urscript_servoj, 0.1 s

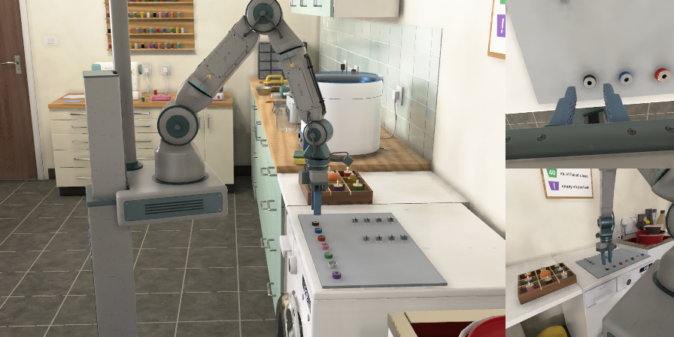R joints 11 34 -13 127 20 21 -27, 426 -150 60, 0 0 -100, -24 -97 0, 35. Torso joints 605. Base. Camera -199 -1643 624, 27 93 -27, 96 -28 0
servoj([0.1939, 0.5994, -0.2266, 2.2112, 0.3549, 0.3666, -0.4685])
rq_move(173)
set_torso([0.605])
set_base([0.000, 0.000, 0.0000])

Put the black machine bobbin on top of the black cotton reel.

servoj([0.2016, 0.6165, -0.2165, 2.2096, 0.3615, 0.3487, -0.4737])
set_base([0.000, 0.000, 0.0002])
